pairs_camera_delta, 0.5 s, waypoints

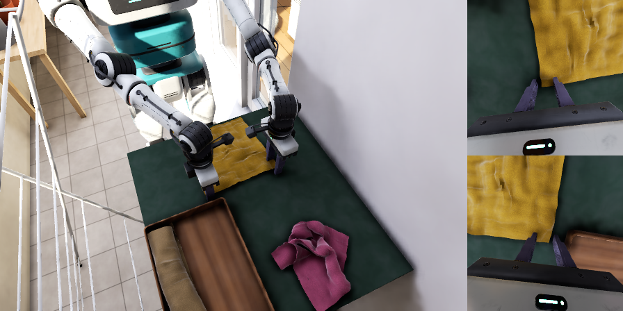R -80 105 871, 3 57 82, 41 74 -53, 42. L 130 29 917, 3 57 82, -43 -73 53, 41. Base. Camera 784, -3 -57 -82

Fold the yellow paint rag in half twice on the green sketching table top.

R: position x=+0 y=+2 z=+2 grip=-3 | L: position x=+0 y=+1 z=+3 grip=-3 | base forward=+0 left=+0 turn_left=+0.0
